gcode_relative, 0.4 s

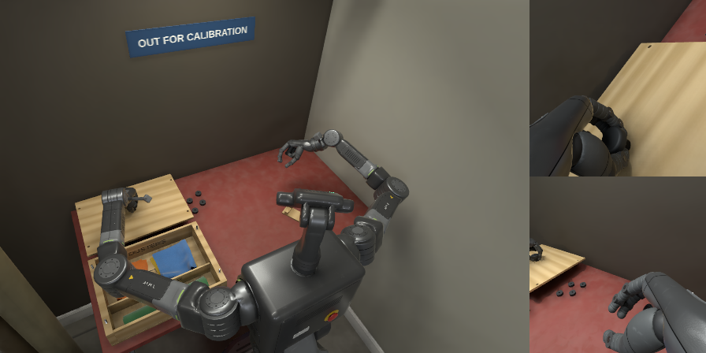R 523 -294 1091, -10 64 -76, 96 25 9, 22, tips 15 28 125, 24 66 125, 6 66 126, -10 41 66, -21 39 60. L 677 310 938, 8 0 -100, -92 37 -7, 9, tips 15 -36 122, 23 -61 124, 6 -58 123, -10 -43 56, -22 -41 51. Base. Camera -318 369 2026, 59 -41 -69, -49 -87 9

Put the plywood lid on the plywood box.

T1 G91 G1 X0.0 Y0.0 Z0.0 A0.0 B0.0 C0.0 S22.2
T2 G91 G1 X-0.6 Y0.6 Z8.1 A0.1 B-1.0 C0.1 S0.0
